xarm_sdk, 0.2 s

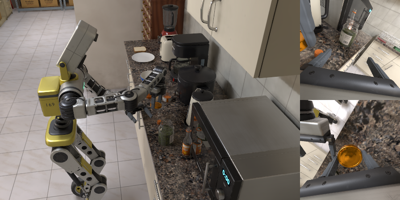R 522 -34 93, -13 -16 -98, 63 74 -21, 70. L 427 -125 70, 45 -85 -26, -85 -50 18, 110. Camera 252 -1388 1042, 14 82 -55, 99 -17 0
right.set_servo_cartesian([522.4, -34.1, 92.7, -168.1, 0.1, 139.6])
right.set_gripper_position(542)
left.set_servo_cartesian([427.5, -124.6, 70.0, 145.6, -71.5, -26.5])
left.set_gripper_position(850)

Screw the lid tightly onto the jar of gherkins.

right.set_servo_cartesian([524.2, -83.1, 117.7, -163.9, -2.4, 148.2])
right.set_gripper_position(464)
left.set_servo_cartesian([454.6, -161.7, 71.5, 150.0, -71.5, -30.0])
